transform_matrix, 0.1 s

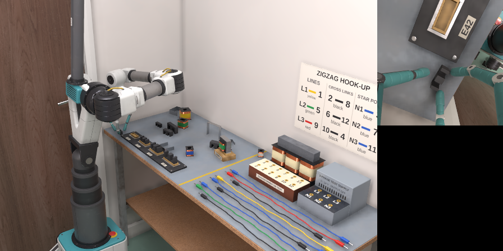R 295 224 820, 0 0 -100, -100 5 0, 42, tips 0 -27 199, 24 14 199, -24 13 199. Base. Camera -622 -1761 1837, 51 75 -42, 82 -57 0
matrix: -0.048 -0.999 0.001 0.295 -0.999 0.048 0.000 0.224 0.000 -0.001 -1.000 0.820; gripper: 0.042; thumb: 0.000 -0.027 0.199; index: 0.024 0.014 0.199; middle: -0.024 0.013 0.199
base: 0.000 0.000 0.000

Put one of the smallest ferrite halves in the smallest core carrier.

gripper: 0.044; thumb: 0.000 -0.028 0.200; middle: -0.025 0.014 0.199
